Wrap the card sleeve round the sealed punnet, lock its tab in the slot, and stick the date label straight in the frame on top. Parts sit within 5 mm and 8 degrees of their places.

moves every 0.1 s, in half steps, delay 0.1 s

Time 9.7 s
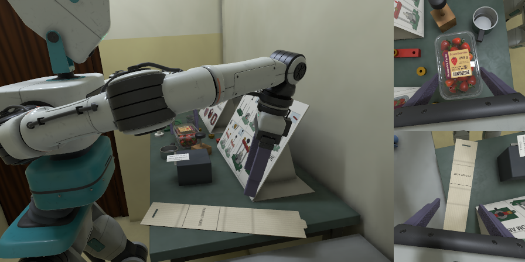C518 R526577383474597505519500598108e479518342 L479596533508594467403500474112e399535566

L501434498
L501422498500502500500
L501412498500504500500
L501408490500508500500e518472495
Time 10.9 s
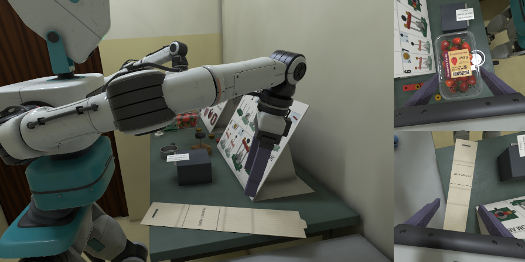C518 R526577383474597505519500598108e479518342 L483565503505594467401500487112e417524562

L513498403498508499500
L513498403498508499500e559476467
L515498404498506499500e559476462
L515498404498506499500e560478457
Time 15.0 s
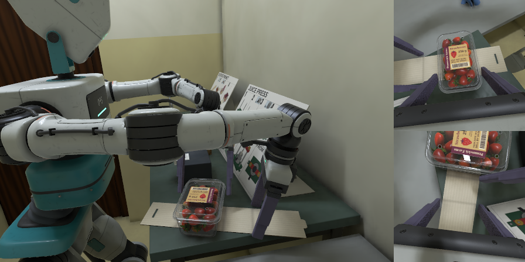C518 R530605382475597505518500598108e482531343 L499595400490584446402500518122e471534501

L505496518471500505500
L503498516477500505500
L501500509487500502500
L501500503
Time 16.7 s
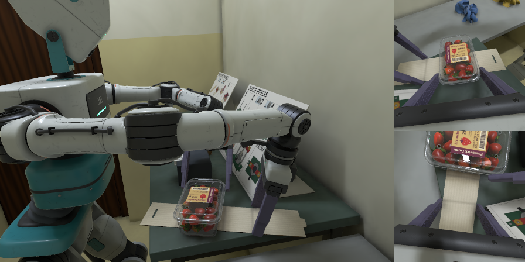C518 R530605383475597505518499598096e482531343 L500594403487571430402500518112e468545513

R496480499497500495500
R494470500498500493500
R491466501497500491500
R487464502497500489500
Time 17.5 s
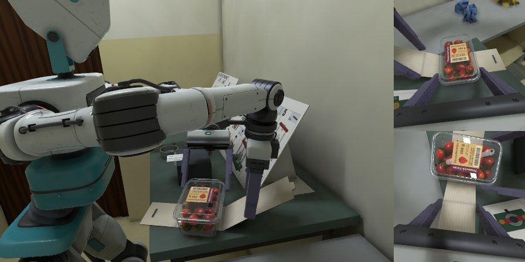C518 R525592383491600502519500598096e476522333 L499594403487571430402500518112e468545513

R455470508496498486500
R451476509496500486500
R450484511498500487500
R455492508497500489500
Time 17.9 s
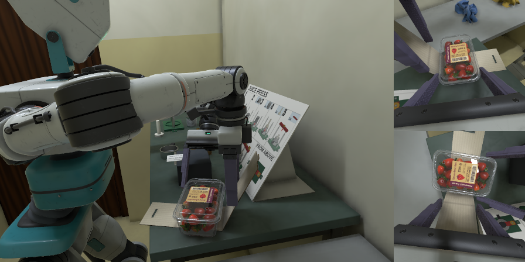C518 R514584385505600499519500598096e468516324 L499594403487571430402500518112e468545513

R466496508499500491515
R482500505
R493502502
hold
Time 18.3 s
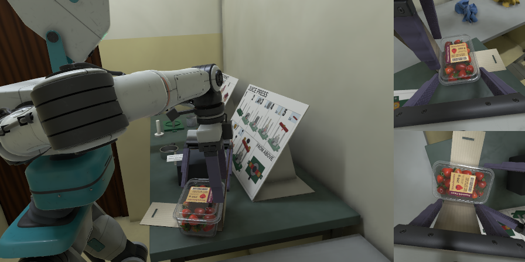C518 R509584386510600498519500598102e466515322 L499594403487571431402500518112e468545513

hold
hold
hold
hold
R525494494500500500482
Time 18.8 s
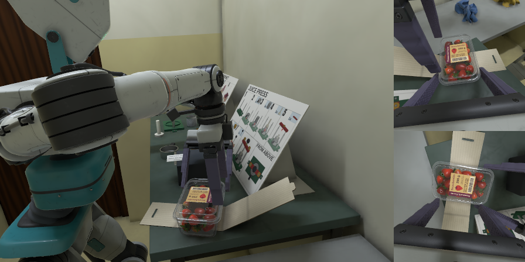C518 R509584386509600499519500598111e466515322 L499594403487571431402500518112e468545513

R551486487499500497460
R573480482499500497460
R590476477499500497460
R601474474499500496460e520492534
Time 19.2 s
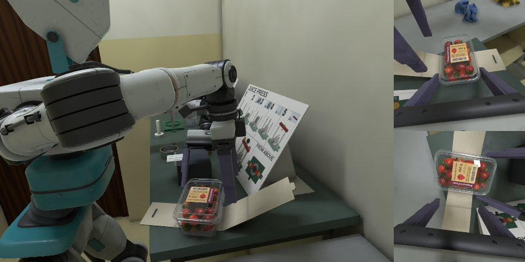C518 R519581384510600498519500598100e468515324 L499594403487571431402500518112e468545513

R603474475499500496460e522492541
R605478475499500496460e528498549
R604488477499498496460e530504556
R592502482498498493467
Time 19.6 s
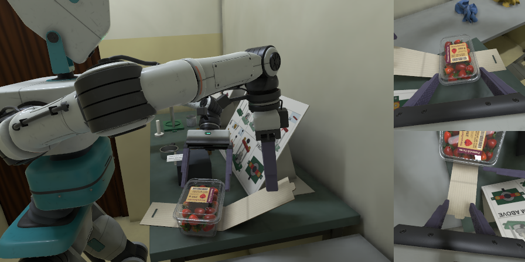C518 R541576378511599498519500598047e474514334 L499594403487571431402500518112e468545513

R576518487
R547540492
R520554496
R498544499
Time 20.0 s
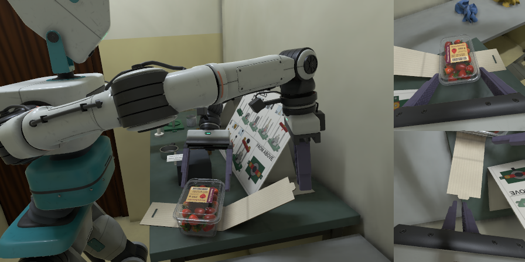C518 R556580375513599498518500598014e480518344 L499594403487571430402500518112e468545513

R482522503
R471492505
R465468505
R455460510
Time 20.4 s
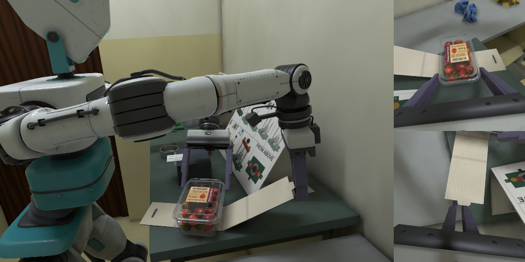C518 R554584375515599497518500598014e479519340 L499594403487571431402500519112e468545513

R448460512
R439462512500500506500
R435464512501500509500
R431468513501500509500
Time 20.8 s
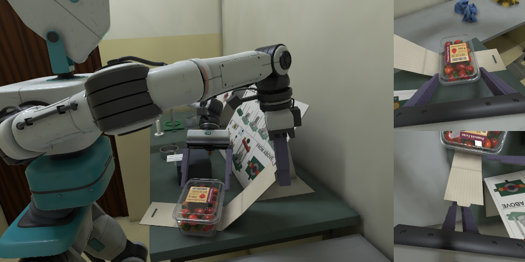C518 R543575378514599498518500598014e474514334 L499594403487571431402500519112e468545513

R426474514503500511500
R424482513503500511500e480484479
R424490513501500511500
R422498512500500513500
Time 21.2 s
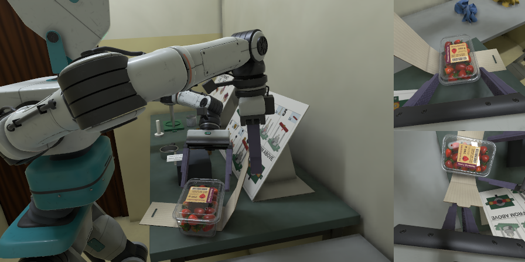C518 R526568381507600499518499598015e469510328 L499594403487571431402500519112e468545513

R424502515503500511500
R426508514
R429516512
R437526511
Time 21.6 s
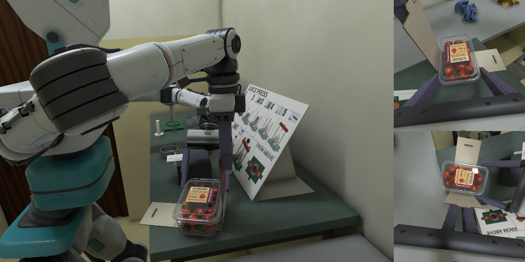C518 R511568384502600500519500598014e466510324 L499594403487571431402500519112e468545513

R444530511
R453542510e492506487
R461546508
R471546505
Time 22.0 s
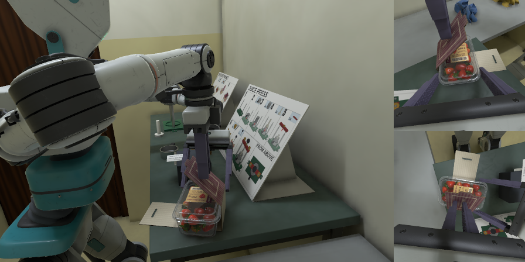C518 R499575386501600500518500598014e463512320 L499594403487571431402500519112e468545513

R480544504
R487538502
R491532501
R494526500
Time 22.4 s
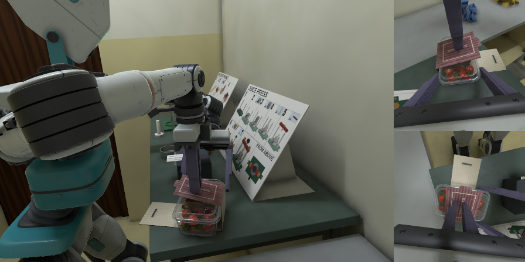C518 R493585387501600500519500598014e463516318 L499594403487571431402500519112e468545513

R496522501
hold
R500508500
hold
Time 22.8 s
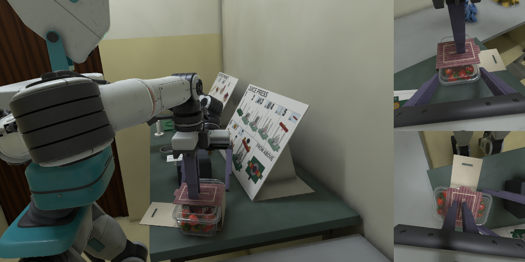C518 R493588387501600500518500598015e463517318 L499594403487571431402500519112e468545513

hold
L503506499500500500512
hold
hold
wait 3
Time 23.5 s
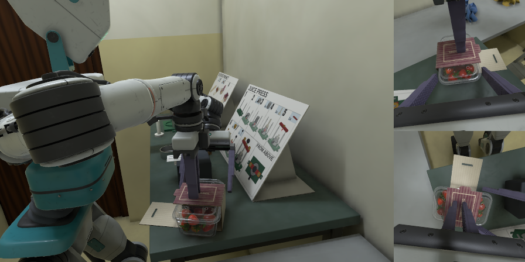C518 R493588387501600500519500598015e463517318 L500595403487571431402500519124e468545513

L501486503498500499500
L503464505494500500500
L503446503491500501489e494482517
L503434499489500503500
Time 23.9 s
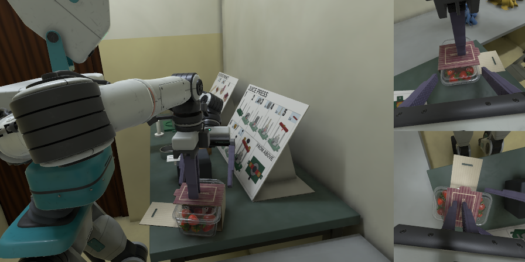C518 R493588387501600500519500598015e463517318 L500590404487569429402500519124e468545514

L501444484489500503460
L499474464495500503460
L496498454499500502460
L495514463500500500460
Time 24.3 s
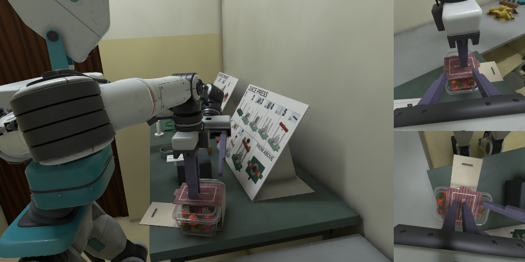C518 R493588387501600500519500598015e463517318 L499581399486565425402500519062e468542513

L499516479498498499466
hold
L501502498500500500500
hold
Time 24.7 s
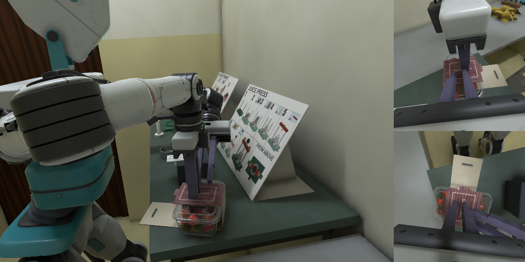C518 R493588387501600500519500598015e463517318 L499583395486564425402500518018e469543509

L502500501500500500496
hold
L500504500
L501510498
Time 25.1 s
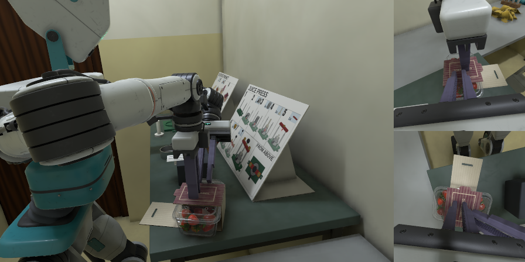C518 R493588387501600500519500598015e463517318 L499583395486564425402500518014e469543509

L500514500
L500514500
R496496501 L502512501
R491474501
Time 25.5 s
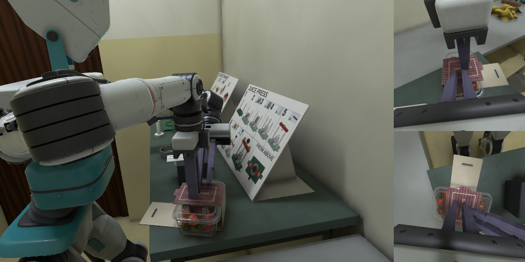C518 R492587387501600500518500598014e463516318 L499585395486564424402500518014e469545509

R474460508500500500511
R445468520
R420488526499500502540e493478502
R405506526499500502540
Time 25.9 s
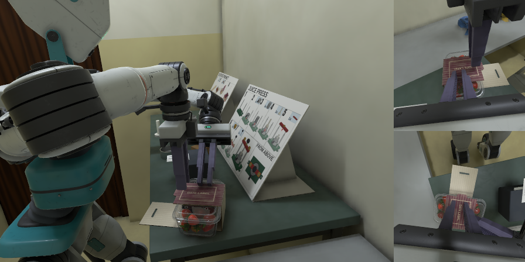C518 R484581390501600500518500598034e462514318 L499585395486564424402500518014e469545510

R411530521499500502540
R431558517502500501540
R456568511501500503524
R477560505
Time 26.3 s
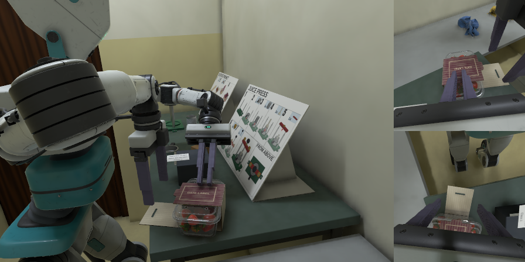C518 R466592394501600500519500598108e465514320 L499585395486564424402500518014e469545510

R493538502
R498516499e501502498
hold
R502500501
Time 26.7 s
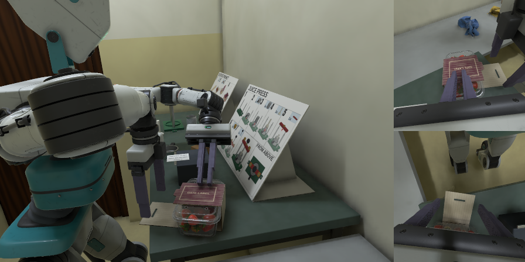C518 R465597395500600500519500598108e466516321 L499585395486564424402500518014e469545510

R502500501
R502510501
R499526502
R497534501
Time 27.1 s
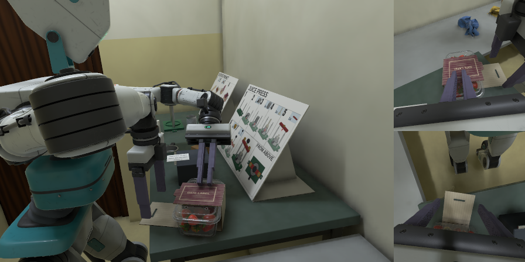C518 R465598395500600500519500598108e466516321 L499585395486564424402500518014e469545510

R500532500
R500526500
R502520501
R500514500
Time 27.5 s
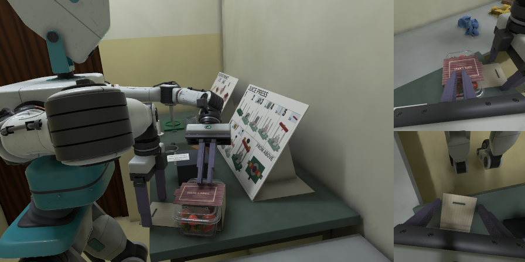C518 R465605395500600500519500598108e468519322 L499585395486564424402500518014e469545510

R500508500
hold
hold
R500502500500500500486
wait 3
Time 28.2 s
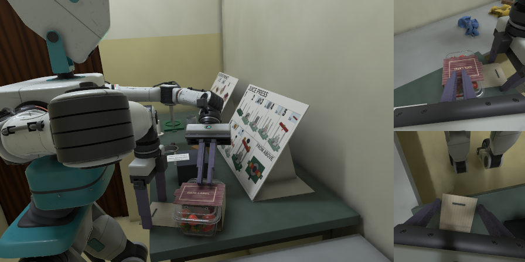C518 R465606395500600500518500598108e468520322 L499585395486564424402500518014e469545510

hold
hold
R500496500
R503484499
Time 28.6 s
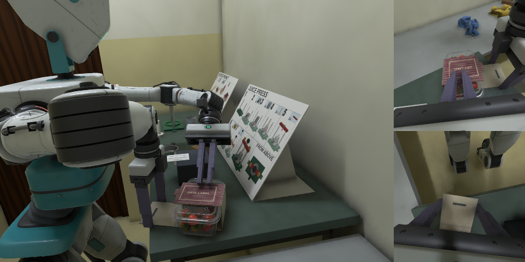C518 R465606395500600500519500598096e468520322 L499585395486564424402500518014e469545510

R504472499500500500497
R509468499
R511466497e490480497
R518462497e487476494
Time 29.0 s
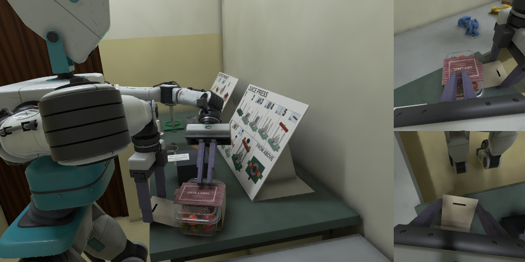C518 R465601395500600500519500598096e467519321 L499585395486564424402500518014e469545510

R525460495
R529460495
R533464494
R538470493
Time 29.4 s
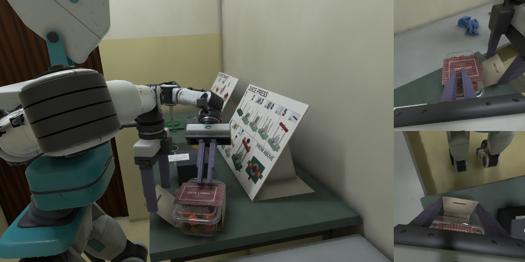C518 R470592394500600500519500598096e464515320 L499585395486564424402500518014e469545510

R540474494
R538482493
R535486495
R531490495
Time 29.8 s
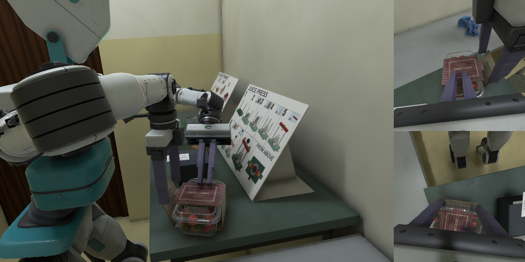C518 R479587392500600500519500598096e463514319 L499585395486564424402500518014e469545510

R525494495
R520496496
R518496497
R518498497
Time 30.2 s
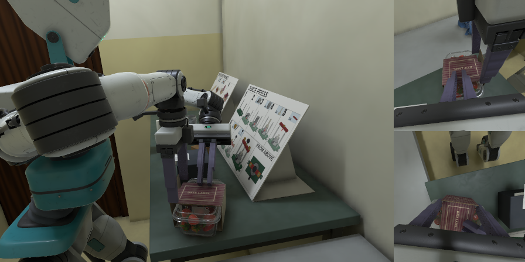C518 R483586391499600500519500598096e464515319 L499585395486564424402500518014e469545510

R515500499501500498515
hold
hold
hold
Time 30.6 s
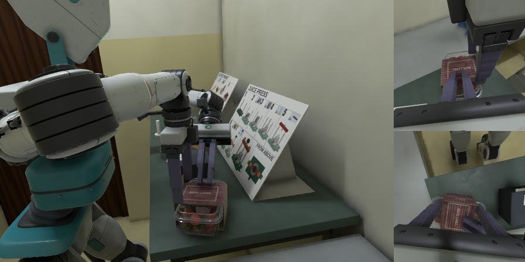C518 R486586391500600500519500598106e464515319 L499585395486564424402500518014e469545510

hold
hold
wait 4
R500498500
R500482500e496486501
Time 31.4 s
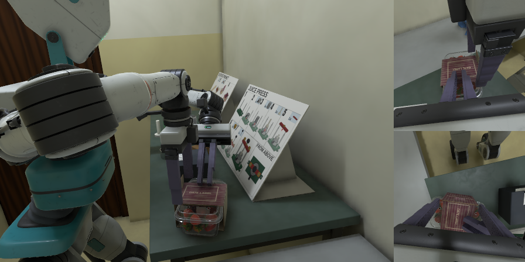C518 R486586391500600500519500598111e464515319 L499585395486564424402500518014e469545510

R500462500
R500446500502500501500
R504438501506500500500
R512446496516500497500
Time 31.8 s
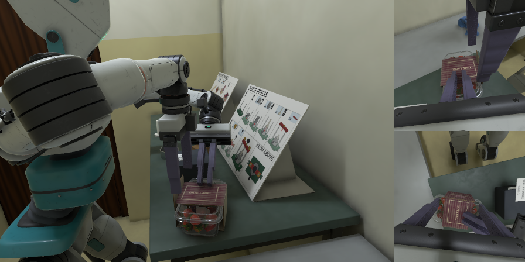C518 R486576391500600502519498598111e462512319 L499585395486564424402500518014e469545510

R525462489525502495500
R538482479529502495500
R549500472531500495460
R549518472532500493460
